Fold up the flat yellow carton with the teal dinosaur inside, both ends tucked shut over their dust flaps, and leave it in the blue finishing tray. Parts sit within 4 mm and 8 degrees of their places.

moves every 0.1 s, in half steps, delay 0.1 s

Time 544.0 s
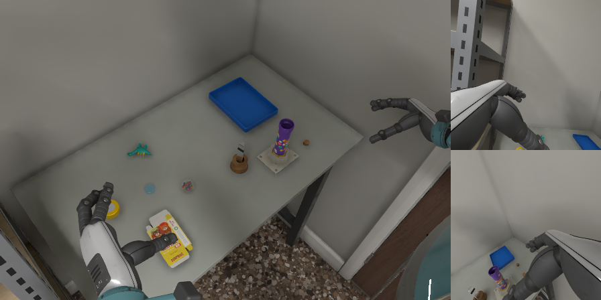C552 R598667402420557519527506596096t515488623i521606624m504606625e690641329 L477632319528552581582531452096t515512623i521394624m504394625e532640221

hold
L512514511493502505500t500494501i500506501m500506500
L532534529483504511500t500489501i500511501m500512500
L554554548471508520500t500489501i500512501m500512500
L573568558463510530500t500488500i500512500m500512500
L583568561463510539500t500488500i500511500m500512500
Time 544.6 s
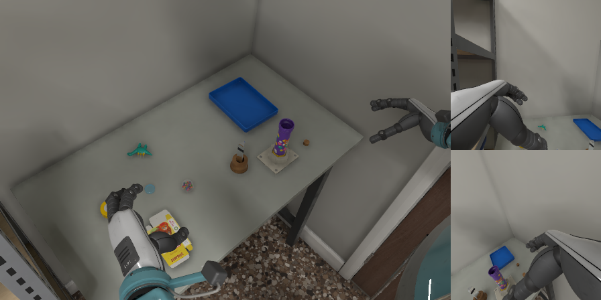C552 R598667402420557519527506596096t515488623i521606624m504606625e690641329 L485641326524567570577532444080t515501624i521407626m504406625e532641222

L586558559464508544500t500488500i500511500m500512500
L590538556472506551500t500488500i500511500m500512500
L591516554481506556500t500489500i500511500m500512500
L594498549492506557500t500490500i500512500m500512500
L595482543502504558500t500491500i500513500m500512500
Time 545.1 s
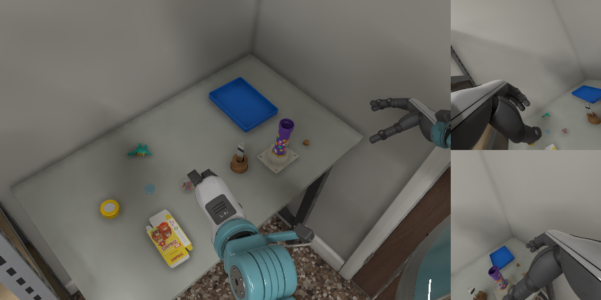C552 R598667402420557519527506596096t515488623i521606624m504606625e690641329 L508652341492586550555546430044t515483624i521424626m504425625e540649233

L577498531507502545500t500490500i500513500m500512500
L545532518506502526500t500490500i500507500m500505500
L519542506503502511500t500491500i500505500m500505500
L504524500t501491498i500508498m500505499
Lt500499500i500501500m500503500
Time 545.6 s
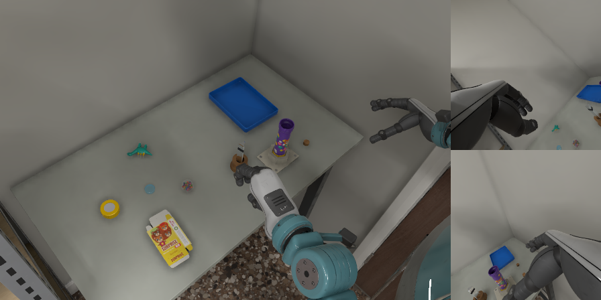C552 R598667402420557519527506596096t515488623i521606624m504606625e690641329 L522656347470579554539562431016t515469625i521439626m504437626e557656236

Lt500495499i500503499m500502499
Lt499501500i500497500m500499500
Lt499500500i500498500
hold
L497500501
hold
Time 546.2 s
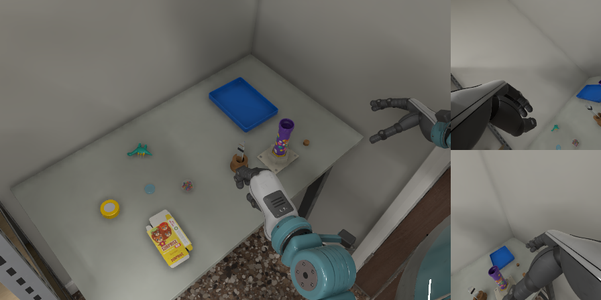C552 R598667402420557519527506596096t515488623i521606624m504606625e690641329 L521656347470579554539562431013t515467624i521439625m504439625e557656236

hold
hold
B505502502
B516506509
B530511517
B543515523
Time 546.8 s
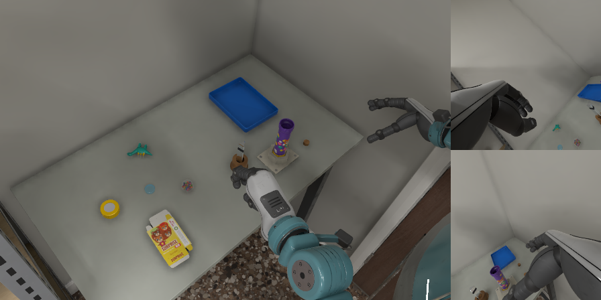C552 R595667403420557518526506596096t515488623i521606624m504606625e686641330 L518656346469579554539562432013t515467624i521439625m504439625e554656236

B549518526
B549518526
B544516524
B533512518
B519507510
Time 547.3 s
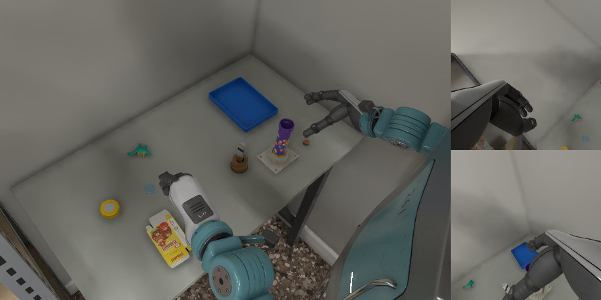C552 R556668405419557510517506598096t515488623i521606624m504606625e656641342 L486656342465579550546562436013t515467624i521439625m504439625e533656236

hold
L508496499
hold
hold
hold
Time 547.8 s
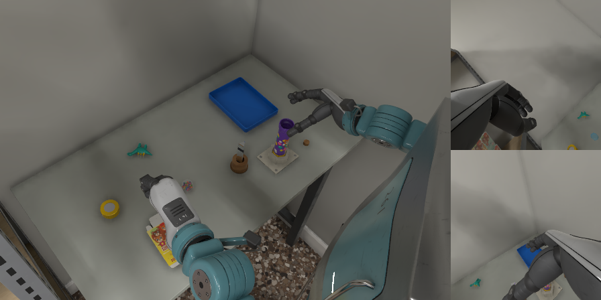C552 R550667405418557509515506599096t515488623i521606624m504606625e650641344 L481656341464579550547562437013t515467624i521439625m504439625e529656235

hold
hold
E501500
E517501
E545502
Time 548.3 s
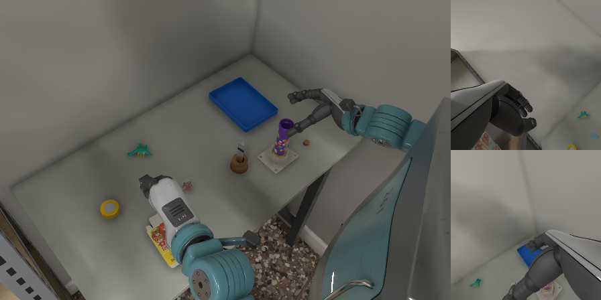C552 R550667405419557509515506599096t515488623i521606624m504606625e650641344 L481656341464579550547562437013t515467624i521439625m504439625e529656235

E574504
E588505
E580504
E553503
hold
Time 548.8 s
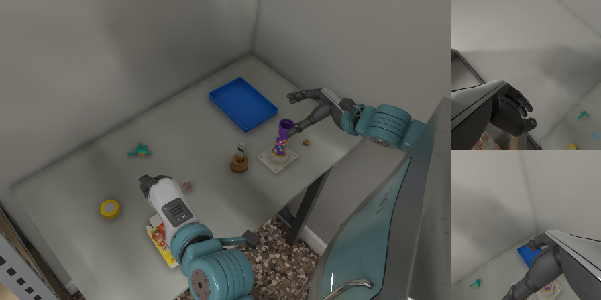C552 R550667405419557509515506599096t515488623i521606624m504606625e650641344 L480656341464579550547562437013t515467624i521439625m504439625e529656235

hold
hold
hold
hold
hold
R470504487501486497500t500502501i500498501m500497500e500504541 L511512494
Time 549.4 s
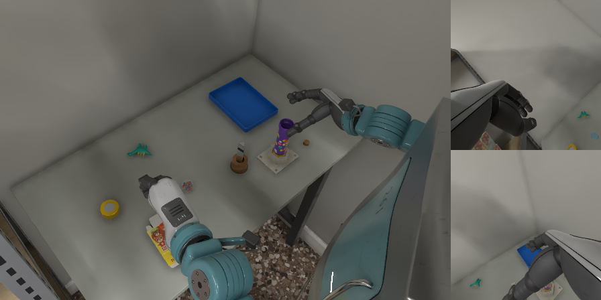C552 R550667405419557509515506599096t515488623i521606624m504606625e650641344 L480656341464579550547562437013t515467624i521439625m504439625e529656235

R437508473500470496500t500508501i500492501m500492500e491512578 L522524490
R413510461501458493500t500511501i500489501m500488500e475518603 L532534487
R399510453501450493500t500512500i500488500m500488500e457518617 L535538485
R395506446502444492500t500506501i500498500m500499500e443512625 L531534485
R398500444505442493500t500519501i500489501m500495500e431504623 L524528489
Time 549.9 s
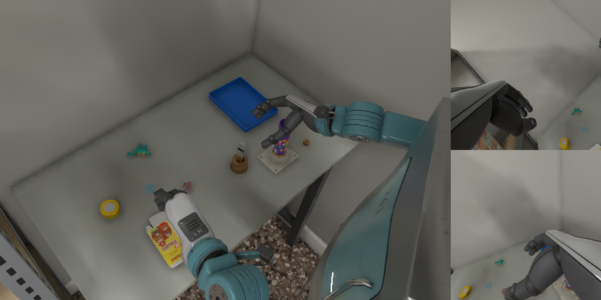C552 R530670395423561483482505598077t515501624i521592625m504593625e645645364 L487664338464579550547562437013t515467624i521439625m504439625e537657231

R404496446507444492500t500504500i500498500m500499500e420496617 L515516494
R409492447510444492500t501515499i500490500m500493500
R415490449511444491500t500492499i500503499m500499500
R420488450512444493500
R428484455514444492500m500501500
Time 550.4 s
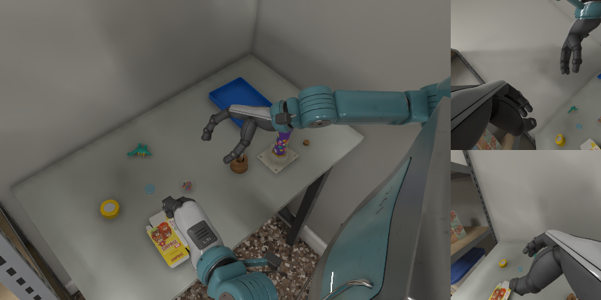C552 R506669380445570454436501577064t515510625i521587626m504590625e623644393 L490666337464579550547562437013t515467624i521439625m504439625e542658230

R432482460517444493500
R435482465517446493500t500499500
R437482468518446495500
R440480474519446494500
R441478480519446494500
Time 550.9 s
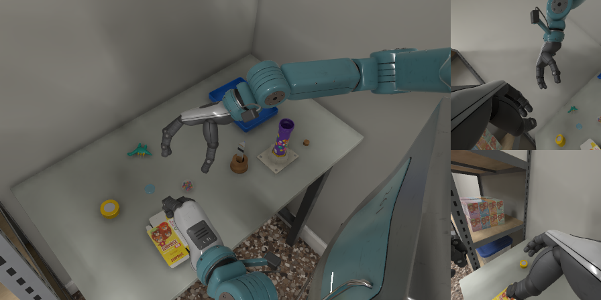C552 R490665370476581446407497537072t515503624i521590625m504591625e597635408 L490666337464579550547562437013t515467624i521439625m504439625e542658230

R442474491522448495500
R445470500522448495500
R446468509522450495500
R449472515523452496500
R459504516520460498500
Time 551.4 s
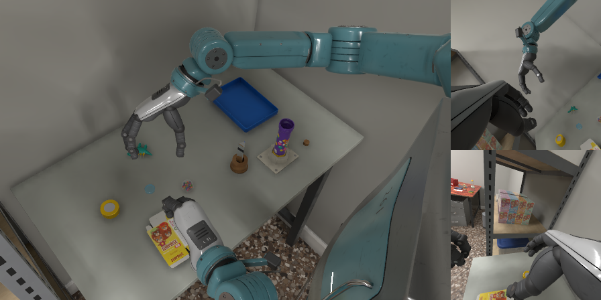C552 R476658370504591459401500489072t515503624i521590625m504591625e570623409 L490666337464579550547562437013t515467624i521439625m504439625e542658230

R469534515515470499500
R485532510509484500500 L500500500
R496512505
R501504502500500500500
hold
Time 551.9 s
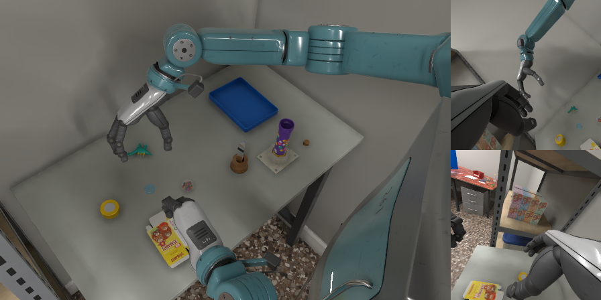C552 R471663373512594469404503471072t515503624i521590625m504591625e559619403 L490666337464579550547562437013t515467624i521439625m504439625e541658230

hold
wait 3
L502500499
hold
hold
hold
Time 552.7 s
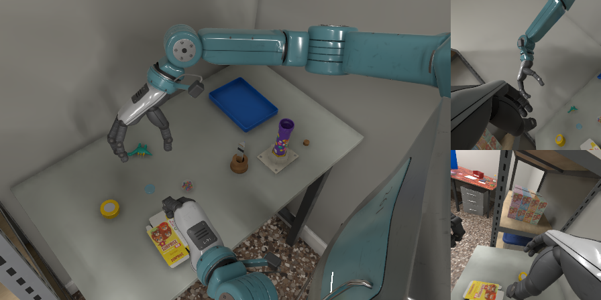C552 R471663373512594469404503471072t515503624i521590625m504591625e559619403 L490666336464579550547562437013t515467624i521439625m504439625e542658229

R500502500 L501504502
R500510500e500518496 L500512500e507512505
R499522498e499534494 L500522500e513526507
R499532498e499546494 L500532500e513536507
R498540501e500552496 L498540501e513540507
R500552500e499556494 L500550500e513544507
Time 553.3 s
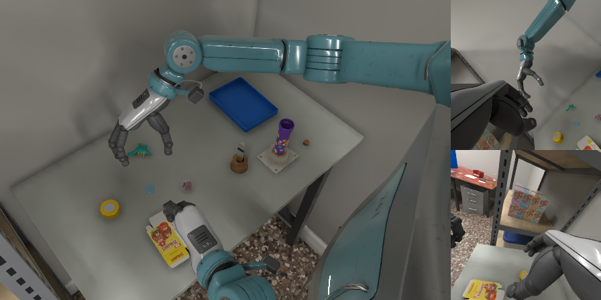C552 R471667373512594469404503471072t515503624i521590625m504591625e559626402 L490671336464579550547562437013t515467624i521439625m504439625e544662230

R500552500e500556496 L500552500e512544505
R500546500e499552498 L500546500e509544504
R498544501e499550498 L500544500e506542503
R500542500e498548501 L500540500e505542504
R500540500e499548503 L500540500e505542504
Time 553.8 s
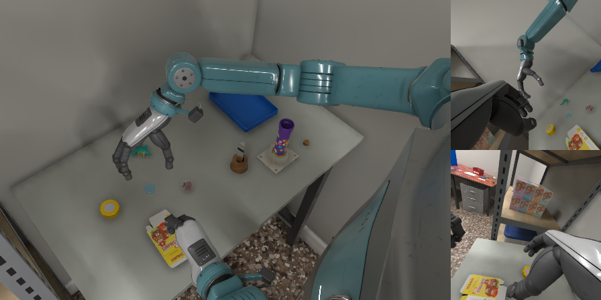C552 R471681373512594469404503471072t515503624i521590625m504591625e558640401 L490684337464579550547562437013t515467624i521439625m504439625e547674231

R501542502e499550503 L500542500e505542504
R500542500e498550501 L500542500e504542503
R500542500e498548501 L500542500e504542503
R500542500e498548501 L500542500e505542504
R500544500e499548503 L500542500e505542504
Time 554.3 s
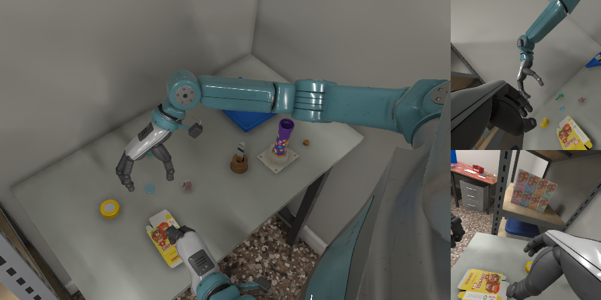C552 R471692373512594469404503471072t515503624i521590625m504591625e558654402 L490695337464579550547562437013t515467624i521439625m504439625e548685232

R500542500e499548503 L500540500e505542504
R500538500e497548504 L500540500e504542503
R500540500e497550504 L500540500e504542503
R500542500e499552503 L500542500e505542504
R500542500e499550503 L500542500e505542504
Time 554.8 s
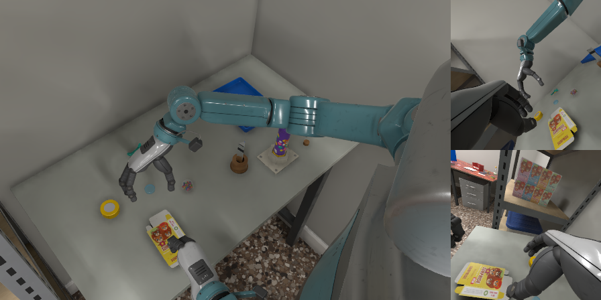C552 R471703373512594469404503471072t515503624i521590625m504591625e558667402 L490706337464579550547562437013t515467624i521439625m504439625e549697233

R500538500e497550504 L500540500e506540503
R500534500e497548504 L500534500e505540504
R500526500e497544506 L500526500e503538505
R500514500e497528504 L500514500e505524504
R500502500e499510498
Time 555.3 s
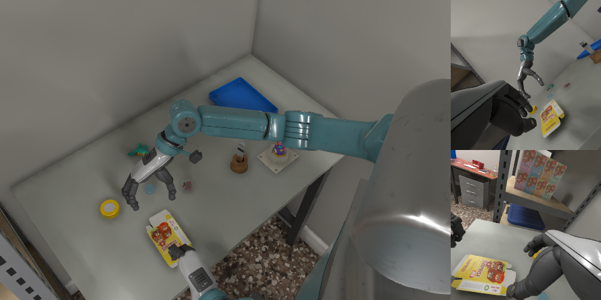C552 R471713373512594469404503471072t515503624i521590625m504591625e557680404 L490716337464579550547562437013t515467624i521439625m504439625e551707234

hold
hold
hold
hold
R504510482492492498500 L503512501502500504500
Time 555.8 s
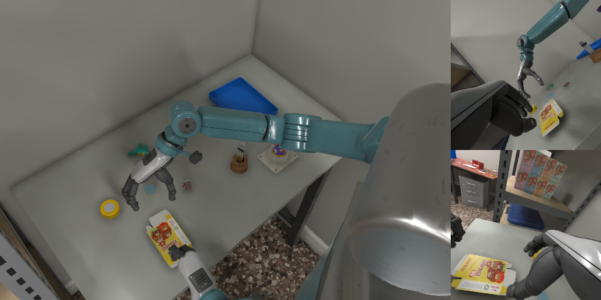C552 R471713373512594469404503471072t515503624i521590625m504591625e557681403 L490717337464579550547562437013t515467624i521439625m504439625e551708234

R507520462482482496500 L506522503506500506500
R509528445473474497500 L507530505508502507500
R508534436469470497500 L507532505511502508500
R509534438469472494500 L506532503511502508500
R509528445474476494500 L506526503508502507500
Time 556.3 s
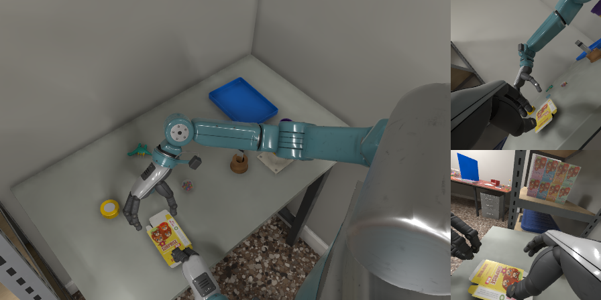C552 R473718362521587455411499455072t515503624i521590625m504591625e554684398 L491722338460574554543567440013t515467624i521439625m504439625e555708234

R506524460482482496500 L505522504505502504500
R504522477488488500500 L502518504
R501522490 L500516504503500501500
R503522496 L497514504
R501522497 L497514504
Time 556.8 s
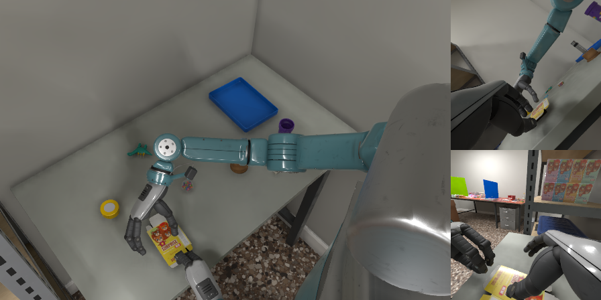C552 R474725352531579446418493443072t515503624i521590625m504591625e549685390 L492728339458570559540572443013t515467624i521439625m504439625e557707235

R500520500499500498500 L496514505
R500512500 L494508510
L492502514
R500504500 L490500515
L490500515
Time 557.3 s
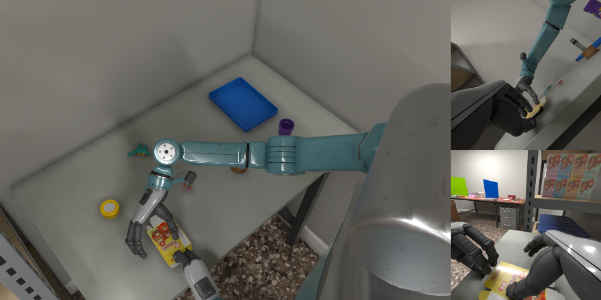C552 R475728352531578446418493443072t516503625i521590625m504591625e548685389 L491730341458569559540572443013t515467624i521439625m504439625e556708237

Rt498500500 L492500514
L491498512
L491498512
L493498508
Rt497501500 L496500505
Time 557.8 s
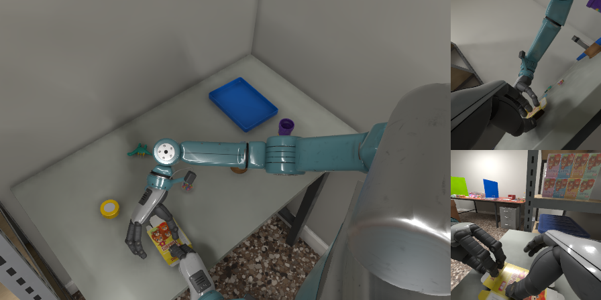C552 R474728352531578446418493443073t516502625i521590625m504591625e548685389 L488730344458569559540572443013t515467624i521439625m504439625e554709240

L498500501
hold
Rt496501499 L500500500
Lt500498500i500502500m500502500
Lt500496500i500504500m500504500
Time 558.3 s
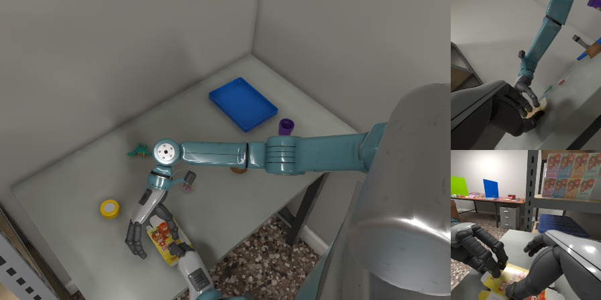C552 R474728352531578446418493443073t516503624i521590625m504591625e548685389 L488730345458569559540572443013t515467624i521439625m504439625e553709241

Rt496501500 Li500504500m500504500
Lt500496500i500504500m500505500
Lt500496500i500505500m500505500
Rt496502500 Li500505500m500505500
Lt500496500i500505500m500505500
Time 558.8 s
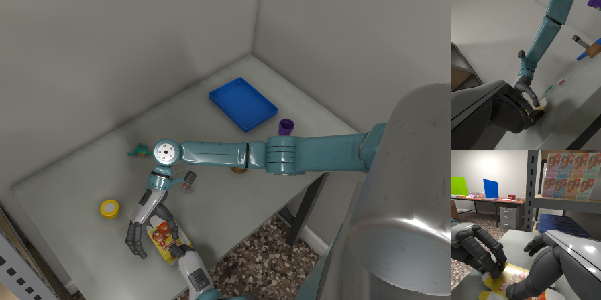C552 R474728352531578446418493443073t516502624i521590625m504591625e548685389 L488730345458569559540572443002t515462624i521445625m504445625e553709241

Lt501500500i500502500m500500499
Rt495502500 Lt501496499i500502499m500500499
Lt501492497i499504498m500501499
Rt495502501 Lt501489496i499506497m500503499
Lt501491497
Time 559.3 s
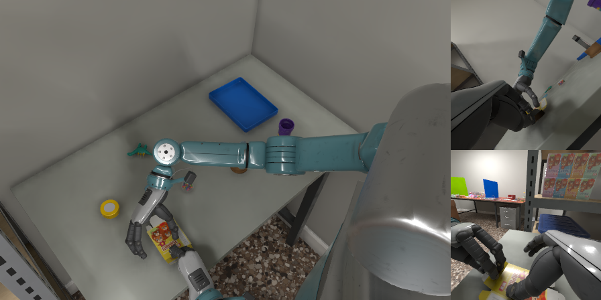C552 R475728352532578446418494443073t516503624i521590625m504591625e548685389 L488730345458569559540572443000t515460624i521447625m504447625e553709241

Li500507497m500504498
hold
Rt495502499
R503504501 Li499506498
R504500500
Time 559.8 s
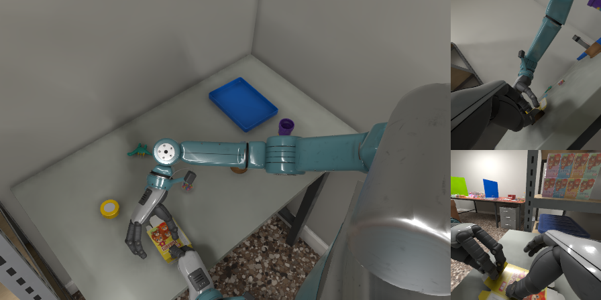C552 R474728352532578446418494443072t516503625i521590625m504591625e548685389 L488730345458569559540572443000t515459624i522448625m504448625e553709241

R510496501
R522496502
R532498501t498500500
R530502500t502499500
R518504504t503498500
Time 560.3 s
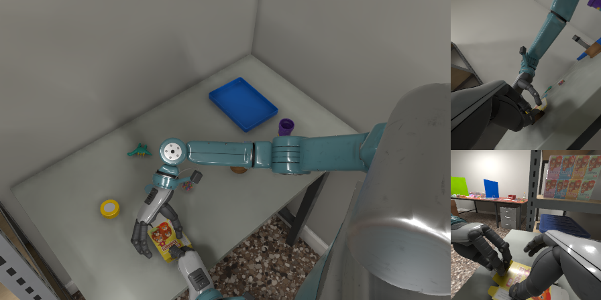C552 R479727352531578446418493443070t511505624i521590625m504591625e553688391 L488730345458569559540572443000t515459624i521448625m504448625e553709241

R509506504t504498500
R503508501
R502506499 L500498500
L500496500
R501500502 L501494502
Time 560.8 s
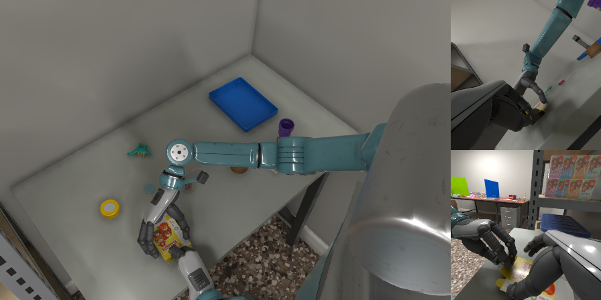C552 R481729352531578446418493443072t515503624i521590625m504591625e555689392 L488729345458569559540572443000t515459624i521448625m504448625e553709241

R502500504 L501492502
R504500503 L501490502t500491497
R504500503 L503490501
R504500503 L504492503
R504502503 L505494504
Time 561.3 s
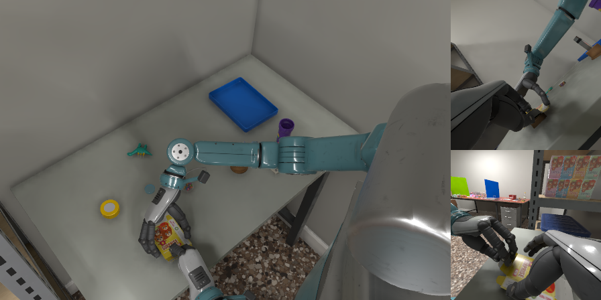C552 R482729353531578446418493443072t516503624i521590625m504591625e556689392 L488727345458569559540572443000t515460624i521448625m504448625e553709241

Rt499499500 L505492504
R503502501 L506492503
R504502503 L507494505
R504504503t499500500 L507496505
L507496505
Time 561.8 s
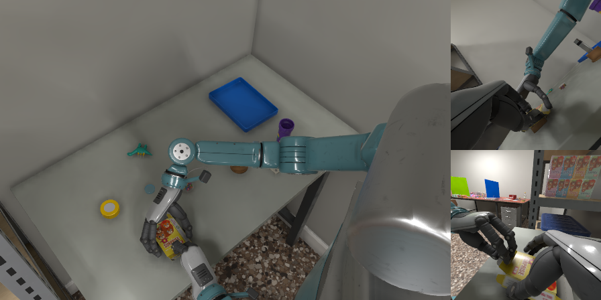C552 R483729354531578446418493443073t516502624i521590625m504591625e557690393 L490726346458569559540572443000t515460624i521448625m504448625e554709242

R501504502t499501500 L507496505
R501504502 L507498505
L505500504
R504500503499500498500
R506496506498500496500
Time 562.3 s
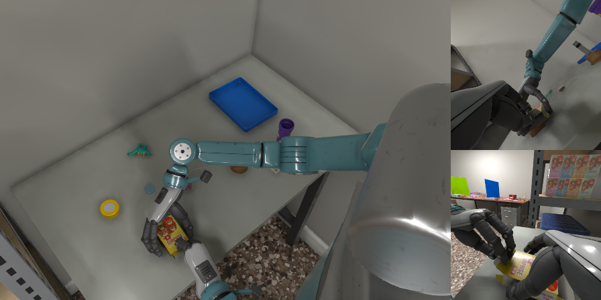C552 R483730354531578446418493443073t515502624i521590625m504591625e557690393 L491725348458569559540572443000t515460624i521448625m504448625e556708243

R505494509497500495500t499502500
R505494509497500495500t500501500
hold
Rt501500500
hold
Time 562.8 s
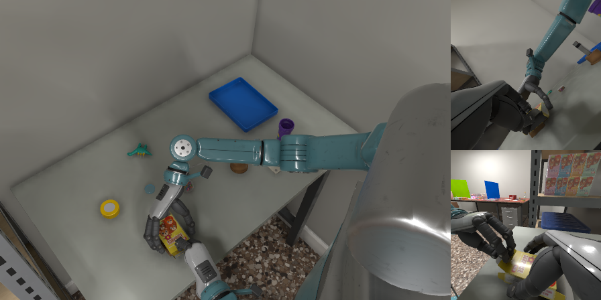C552 R485729356534576445418495443072t514503624i521590625m504591625e557689394 L491725348458569559540572443000t515460624i521448625m504448625e556708243

hold
Rt500506500i500494500m500494500
Rt500512500i500488500m500489500
Rt500512500i500487500m500488500
Rt500501500i500499500m500499500
Rt500503500i500499500
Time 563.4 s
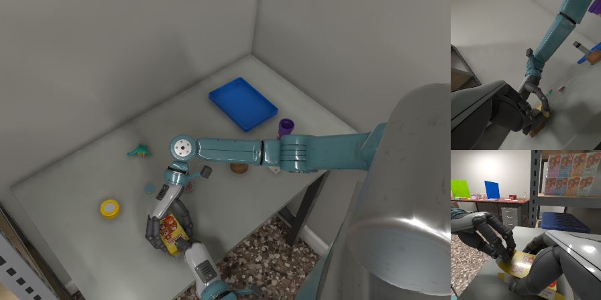C552 R485729355534576444418495443055t515511624i521582625m504581626e557689394 L491725348458569559540572443000t515459624i521448625m504448625e556708243

Rt500507500i500496500m500502500
Rt500509500i500494500m500499500
hold
Rt501510499i500491499m500495499
hold
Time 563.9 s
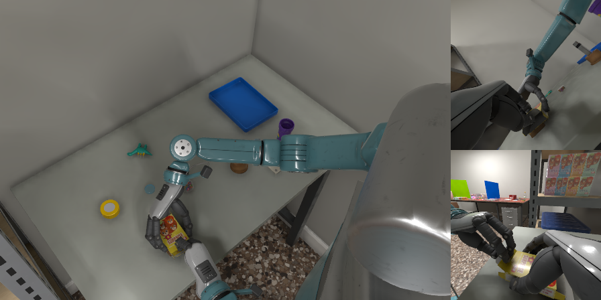C552 R485729356534576445418495443054t515513625i521582625m504583625e557689394 L491725348458569559540572443000t515459624i521448625m504448625e556708243

Ri500490499
Rt500510499
hold
hold
hold
